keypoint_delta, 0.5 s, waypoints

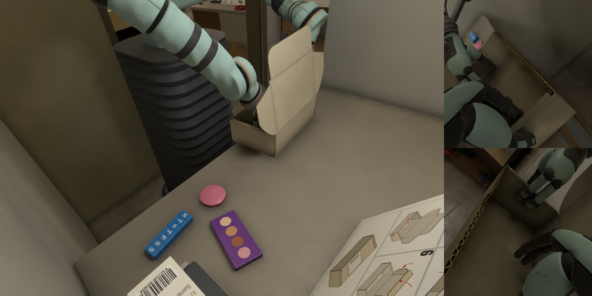R 77 413 574, 1 100 0, 86 -1 51, 64, tips 13 1 104, 18 77 105, 4 77 105. L 155 392 693, 9 99 11, 62 -14 77, 6, tips 13 -29 104, 17 -47 105, 3 -47 105. Base. Camera 1286, -8 63 77, 99 12 0

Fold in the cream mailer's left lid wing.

R471500495493499501503500501t500500500i500500500m500500500 L473500493498501495504500505t501488496i500506498m500505497 B516511518
